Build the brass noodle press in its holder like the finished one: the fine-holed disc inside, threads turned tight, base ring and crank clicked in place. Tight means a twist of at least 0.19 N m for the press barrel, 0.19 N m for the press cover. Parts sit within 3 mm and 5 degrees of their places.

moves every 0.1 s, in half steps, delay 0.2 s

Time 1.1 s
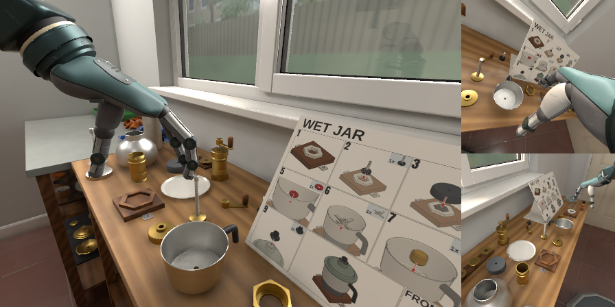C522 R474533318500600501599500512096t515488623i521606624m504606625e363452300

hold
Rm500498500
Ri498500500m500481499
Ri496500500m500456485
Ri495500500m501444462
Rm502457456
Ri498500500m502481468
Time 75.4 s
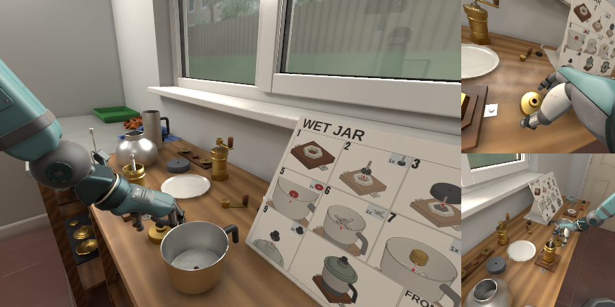C522 R466586352498594535600500507046t515505625i515587626m506543573e398463306

Rt500501500i500500499m500500501
Rt500497500i500506500
Rt500501500i500497500m500500502
Rt500508499i500490499m500500499
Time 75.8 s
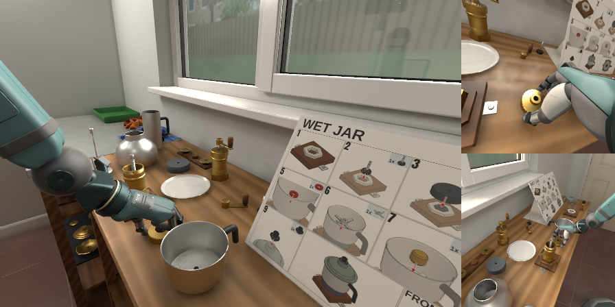C522 R466588352498594535600500507042t515507625i515586626m506544574e399464307

Rt501514499i501483498m500500497
Rt500499500i499500500m500500501
Rt500504500i500496500m500500501
Rt500509499i500491499m500500498
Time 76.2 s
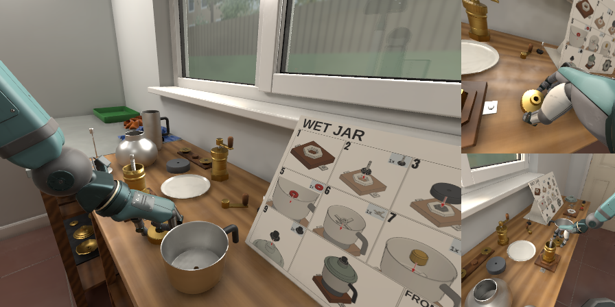C522 R466588352498594535600500507036t515511624i515580625m506544572e399464307

Rt500514499i501487499
Rt501513499
Rt501515498i502486498m500500497
Rm500500497
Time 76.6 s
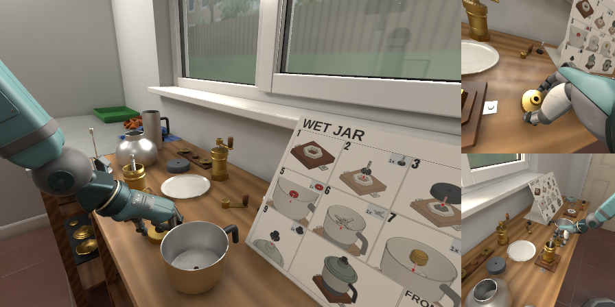C522 R466588352498594535600500507035t515511624i515579625m506544571e399464307

Rt501514499m500500497
Ri501486498m500500497
hold
R500484500m500500497
R500460500
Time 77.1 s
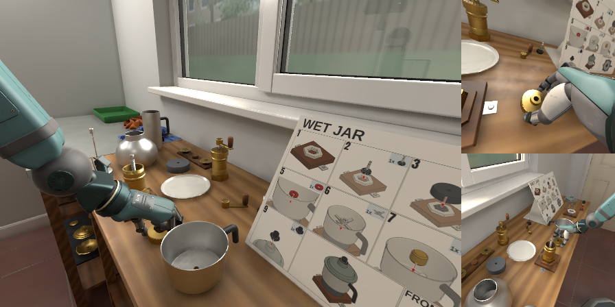C522 R466588352498594535600500507035t515511624i515579625m506544566e399464307

R500434500m501501497
R500412500
R500400500
R500396500497498501500
